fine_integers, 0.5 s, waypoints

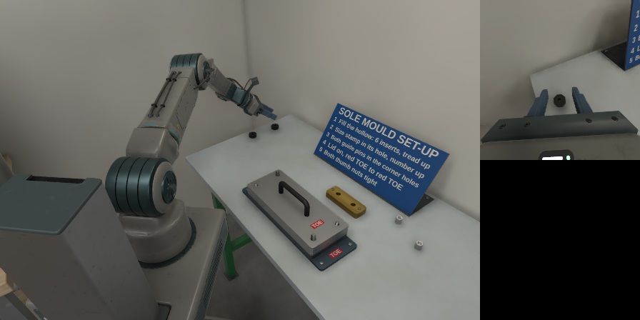R 794 -179 81, 29 -74 -60, -93 -36 0, 47. Base. Camera -366 -315 711, 78 20 -59, 18 -98 -9
79370,-17940,8096,20103,-13754,9951,4724,0,0,0

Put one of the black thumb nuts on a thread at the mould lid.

80207,-18800,1838,20215,-13641,10059,4724,-10,0,-2
